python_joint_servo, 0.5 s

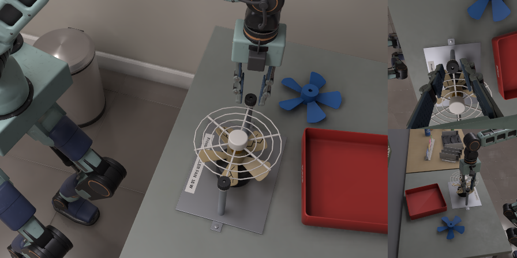R joints -26 35 -7 65 4 80 87, 573 217 152, 0 0 -100, 93 38 0, 35. Torso joints 257. Base. Camera 822 -453 1018, -29 50 -82, 86 51 0
arm.servo_j([-0.451, 0.612, -0.120, 1.130, 0.066, 1.402, 1.525])
arm.gripper.move(0.035)
torso.move(0.257)
base.move(0.000, 0.000, 0.000)

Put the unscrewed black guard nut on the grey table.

arm.servo_j([-0.520, 0.621, -0.242, 1.129, 0.140, 1.408, 2.118])
arm.gripper.move(0.015)
